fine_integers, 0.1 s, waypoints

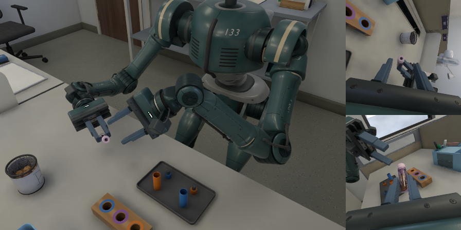R 555 -89 890, 34 93 -12, 93 -35 -13, 19. L 552 -12 945, 48 -66 -57, 5 -63 77, 50. Base. Camera 866 394 1377, -63 -48 -61, -60 80 0
55501,-8870,89001,-16028,-9749,-13061,1938,55208,-1192,94541,22090,3215,5422,5017,0,0,0

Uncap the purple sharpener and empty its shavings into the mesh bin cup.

55536,-8875,88942,-16093,-9818,-13002,0,55137,-1101,94656,22161,3242,5406,5016,-20,3,-1
